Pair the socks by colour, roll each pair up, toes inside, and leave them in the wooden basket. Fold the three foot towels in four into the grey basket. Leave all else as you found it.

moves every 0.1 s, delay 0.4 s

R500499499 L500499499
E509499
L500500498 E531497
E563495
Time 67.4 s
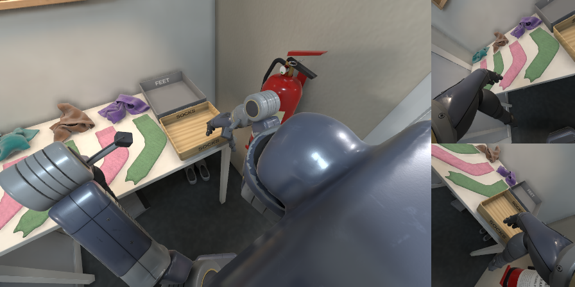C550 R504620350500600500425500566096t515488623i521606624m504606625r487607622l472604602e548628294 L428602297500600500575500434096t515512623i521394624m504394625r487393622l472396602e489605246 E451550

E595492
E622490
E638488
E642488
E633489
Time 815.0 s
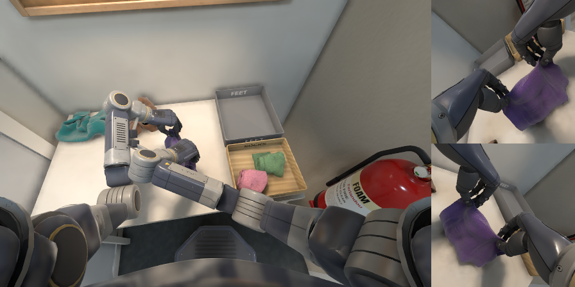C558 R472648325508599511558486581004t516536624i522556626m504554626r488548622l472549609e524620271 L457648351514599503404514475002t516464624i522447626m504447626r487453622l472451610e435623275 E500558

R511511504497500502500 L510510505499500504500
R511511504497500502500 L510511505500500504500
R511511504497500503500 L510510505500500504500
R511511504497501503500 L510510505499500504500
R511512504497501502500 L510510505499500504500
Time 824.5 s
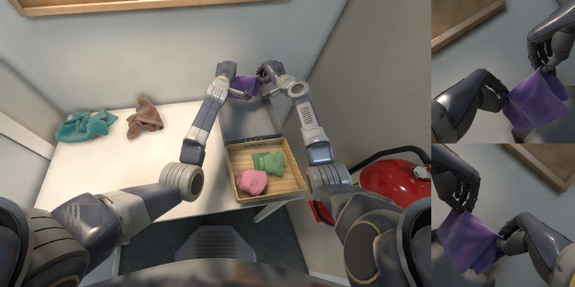C558 R548624413476574562474433570003t519538624i522557627m504554626r488548622l472549609e573613287 L516624412517574565481567428001t514463624i522447626m504446626r487453622l472451610e477609286 E500558

R500503501 L498503501
R500505502 L498505502500499499500
R501507503501500500500 L497507503501499499500
R501508504 L498509504
R501509504501500500500 L498509504
R501509504 L497509504501499500500
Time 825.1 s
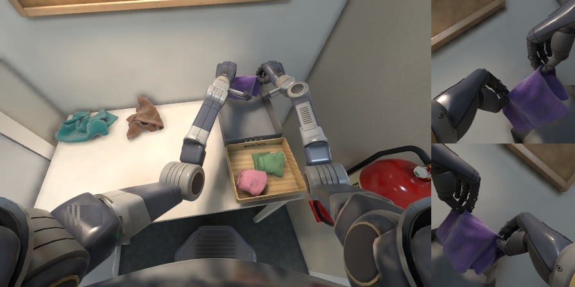C558 R548626414476574562474433570003t519538624i522557627m504554626r488548622l472549609e572613287 L516625412517574565481567428001t514463624i522447626m504446626r487453622l472451610e478608286 E500558

R500509504501500500500 L497510503
R502508504501500500500 L498510503
R501509504 L498510503
R501509504501500500500 L498510503501500500500
R500509504 L498509503e499482515
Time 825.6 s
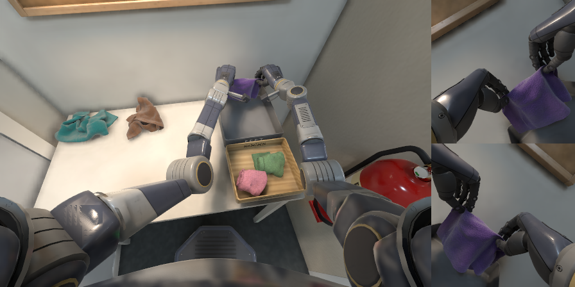C558 R548631417475574563474432569003t519538624i522557627m504554626r488548622l472549609e569612290 L516631415516573566483568429001t514463624i522447626m504446626r487453622l472451610e483603287 E500558

R500508504501500500500 L497508503501499500500e494483516
R500507503 L498505503
R500505502501500500500 L497505502
R500503500 L497502501501500500500
R499501499
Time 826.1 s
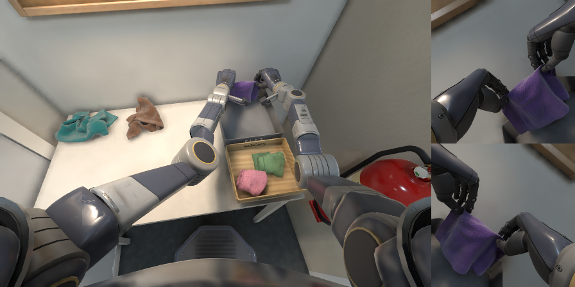C558 R548637420475573564474431568002t519538624i522557627m504554626r488548622l472550609e566610293 L517637418517573567483569429001t514463624i522447626m504446626r487453622l472451610e486594293 E500558

hold
L497499497
L497499497
hold
hold
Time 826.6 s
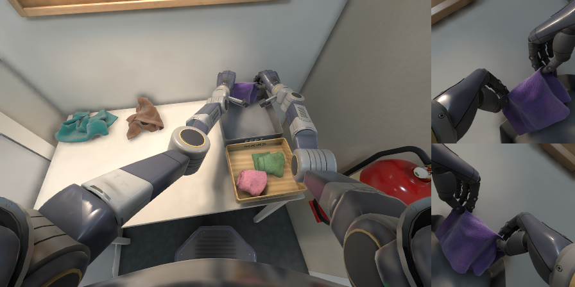C558 R549640421475572564474431567002t519538624i522557627m504554626r488548622l472549609e563607296 L517639419516572567483569430001t514463624i522447626m504446626r487453622l472451610e482591298 E500558

R500499496 L497500496
R500501494499500499500 L498501494499500500500
R501503492498500499500 L499503491498500500500
R501504490497500499500 L499504489497500501500
R501505489497500499500 L499505488497500501500
R501505488497500499500 L499504488497499501500
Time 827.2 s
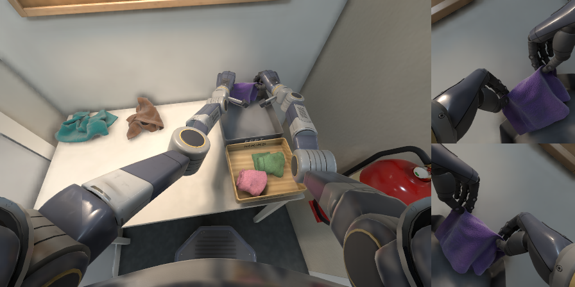C558 R549640421475572564474431567002t519538624i522557627m504554626r488548622l472549609e563608296 L517640419516572567483569430001t514463624i522447626m504446626r487453622l472451610e482591298 E500558

R501506487497500499500 L499506488496499501500
R501506488497500498500 L499506488496500501500
R501506488496500498500 L499505487497500501500
R501505488496499499500 L499504487497500500500
R501505487496499499500 L499504487496500500500
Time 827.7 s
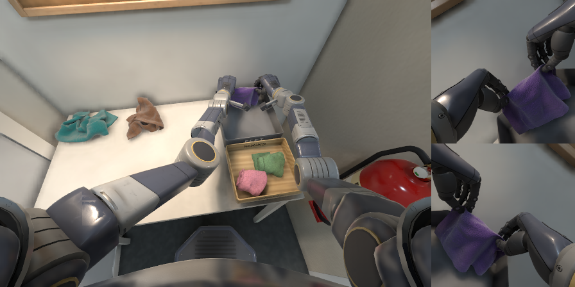C558 R549644416476576560473435571003t519538624i522557627m504554626r488548622l472550609e566611292 L518643414515576563482565426001t514463624i522447626m504446626r487453622l472451610e487594292 E500558

R501504487496499498500 L499504487496500501500
R501504488496499498500 L498504488496500501500
R501505488496499498500 L499504487496500501500
R501505488496499498500 L499504487496500501500e495512492
R501504487496499498500 L500504487496500501500e494511493
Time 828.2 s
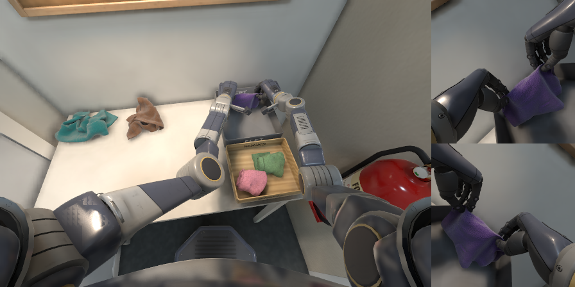C558 R550647410477581555470441575003t519538624i522557627m504554626r488547622l472549609e569614287 L518647408514581557481559421001t514463624i522447626m504446626r487453622l472451610e489600286 E500558

R501504487496499498500 L499505487496500501500
R501505488496499498500e507501495 L499505488496500501500
R501506489496499498500 L499506488496500501500
R502505489496499498500 L500506488496500501500
R502506488496499498500 L500506488496501501500
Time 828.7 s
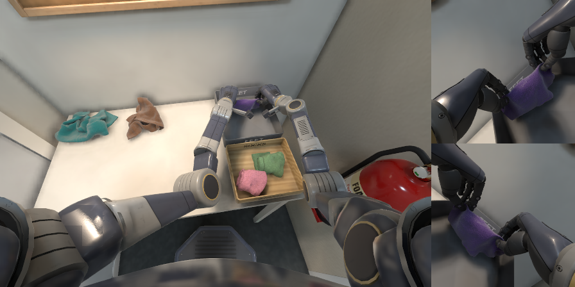C558 R550650404479585548467448578003t519537624i522557626m504553626r488547622l472549609e571616283 L519650401512585551480553417001t514463624i522447626m504447626r487453622l472451610e488606280 E500558

R501506488496499498500 L500505489496501501500
R501506489496499498500 L499507488495501502500
R501506489496498498500 L499507488495500502500
R501507489496498498500 L500507489496500501500
R501507489496499498500 L499507490496500501500
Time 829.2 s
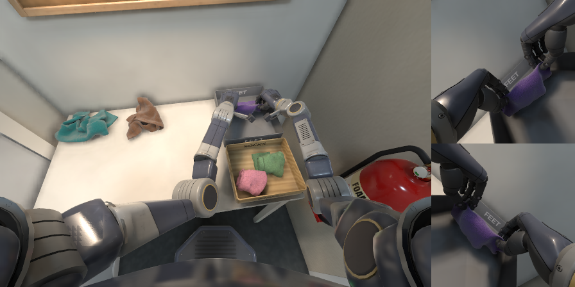C558 R551654398481589541464455581003t519537624i522557626m504553626r488547622l472549609e574618280 L520653395511589545479546414001t514463624i522447626m504447626r487453622l472451610e487610276 E500558

R501506489496499498500 L499507489496501501500
R501506490496499498500 L499507490496501501500
R501505492497499498500 L499506492497500501500
R500504493498499499500 L499504494498500501500
L498502496
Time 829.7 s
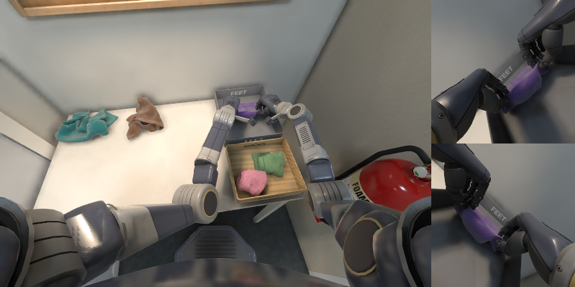C558 R552658393483592534460462583003t519537624i522557626m504553626r488547622l472549609e575619277 L521657390509592537478539410001t514463624i522447626m504447626r487453622l472451610e487612273 E500558

R500500498 L498501498499500500500
hold
hold
R500501497499500499500 L498500498499500500500
R500502495 L498502496
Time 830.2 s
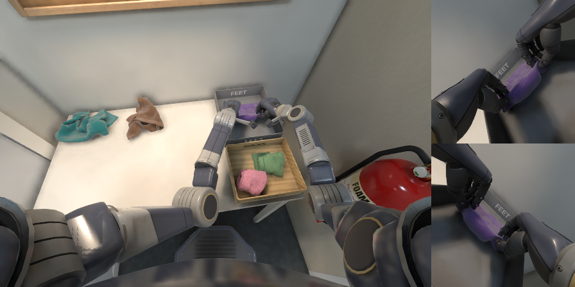C558 R552660390484594531458465584003t519537624i522556626m504553626r488547622l472549609e575619276 L521660387508594533477534409001t514463624i522447626m504447626r487453622l472451610e487613272 E500558

R501504494498500499500 L499504494498501501500
R501505493497499498500 L499505493497501501500
R501506492497499498500 L499506492497500501500
R501506491497500498500 L499507492497500501500
R501506491497500498500 L499507492496501501500
R501506492497499498500 L499507491496501501500
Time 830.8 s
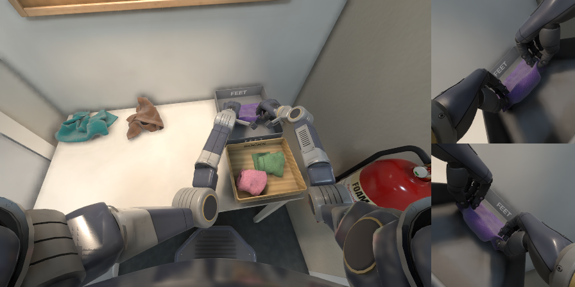C558 R552662388485595528458468585003t519537624i522556626m504553626r488547622l472549609e575620275 L521661385508595531476532408001t514463624i522447626m504447626r487453622l472451610e487613271 E500558

R501506492497499498500 L499507492497501501500
R501506492497500498500 L499507493497500502500
R501505493497500498500 L499506494497500501500
R501504495 L499504495
L498503496499500501500
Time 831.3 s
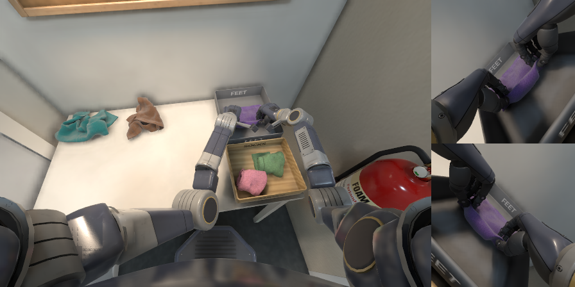C558 R553665384488596523456474586003t519537624i521556626m504553625r488547622l472549609e575620274 L522664381507596525475526407001t514463624i522447626m504447626r487453622l472451610e487613270 E500558

hold
hold
hold
R500500498t498514495i499490496m500497498r499502500l500502500 Lt502485495i498510496m500505498r500498500l500499500
Rt497503498i499499498m500505499r499511501l499507501 L497500499499501500500t501496498i499499499m500496499r500489501l499493501
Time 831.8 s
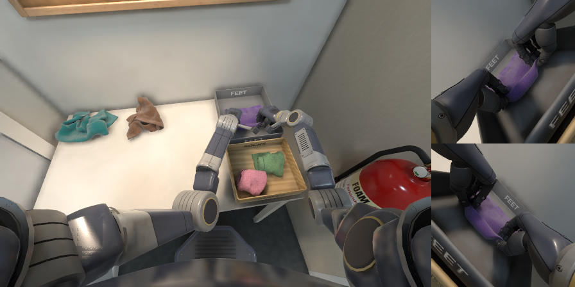C558 R553667382489597520455477586003t519537624i521556626m504553625r488547622l472550609e575621273 L523667379506597522475523406001t514464624i522447626m504447626r487453622l472451610e487614270 E500558

R500500498499500499500t496491500i500510499m500514500r499523502l499518501 Lt501509500i499491499m500486500r499480500l498480501
Rt496487500i500513499m500515500r500516500l500520500 L498500499499500500500t501513500i500484499m500488499r500480500l500482500
R499499499499500500500t497486501i500513500m500513501r501507499l501512499 Lt500514501i500484499m500487500r501488499l501486499
R499499499499500500500t499493500i500507500m500506500r501505498l501507499 L499498499499500500500t500507501i500491500m500493500r501494500
Rt500498500i500502500m500502500 Lt500502500i500498500l501496499
Ri500499500r500504500
hold
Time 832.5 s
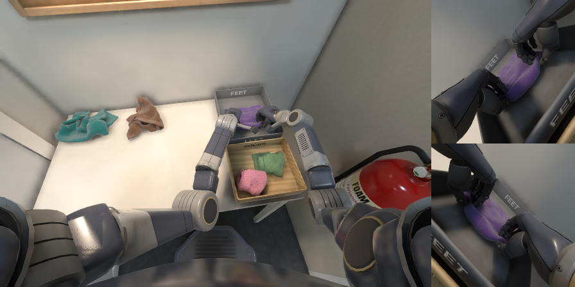C558 R554667382490598520455478587020t516530624i521565625m504565625r487566623l471566610e575621273 L522667379506598521474522406018t515470624i521438626m504436625r487435622l471434611e487613270 E500558

hold
hold
hold
R498498499
R497498499 L498499499
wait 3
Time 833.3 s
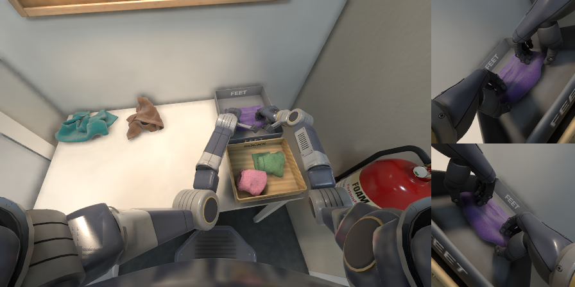C558 R554667382490598519455479587032t515523624i521570625m504571625r488571622l472573609e575621274 L522666379506598520474521406032t515477624i521429625m504429625r487429622l473427609e487613270 E500558

R499495498499500499500 L499495498499500501500
R500490497 L499491497
R501486497498501499500 L499486497499500500500
R501483496498502499500 L498483496498500500500
R501480496498503499500 L498480496498500501500
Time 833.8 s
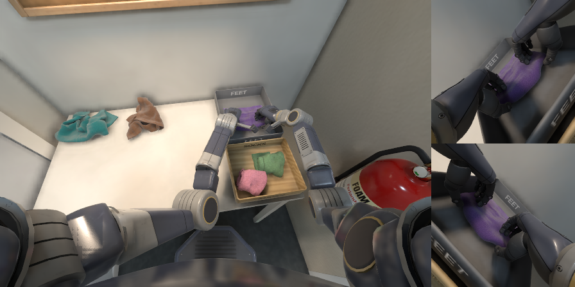C558 R553667382490598518455479587032t515523624i521570625m504571625r488571622l472573609e575621274 L522666379506598520474521406032t515477624i521429625m504429625r487429622l473427609e487613270 E500558

R500480496498504499500e505497502 L497480496498499501500
R500479497499505499500 L495479496
R501478497499506500500 L494479496499499500500
R501479497499506500500 L493479496498499500500e506495500
R500479498499506499500 L492479496e506495500
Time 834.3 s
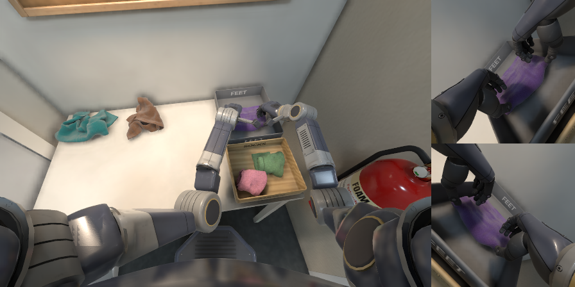C558 R554660381492598516457483589032t515523624i521570625m504571625r488571622l472573609e576620273 L521659377504598517474518405032t515477624i521429625m504429625r487429622l473427609e488613269 E500558

R500480498499506499500 L491481496499499500500
R499482497499506500500 L491483496499498500500
R498484496499505500500 L489484496
R498485496499505500500 L488484496500499501500
R499485497500505500500 L486486495500499501500
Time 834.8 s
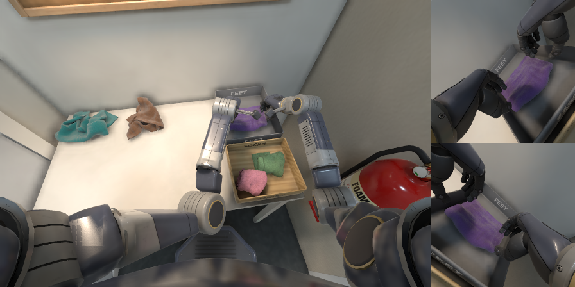C558 R555647380495599514468485594032t515523624i521570625m504571625r488571622l472573609e577620274 L518647375504599514476515404032t515477624i521429625m504429625r487429622l473427609e491611268 E500558

R499486497500506499500 L484487495500498500500
R498488497500505499500 L482489495
R497490498500504500500 L483490496
R498492498500504500500 L486492497500499500500
R499494498500503500500 L490494497
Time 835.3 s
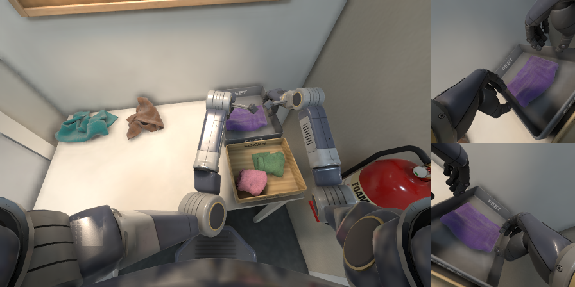C558 R555639378496599513478486597032t515523624i521570625m504571625r488571622l472573609e577619275 L512639373503599514478514403032t515477624i521429625m504429625r487429622l473427609e491611267 E500558

L494497498
hold
hold
hold
R492498497501499500500t500498500i500502500m500502500r500502500l500502500 L492498497500499500500t500502500i500498500m500498500r500498500l500498500
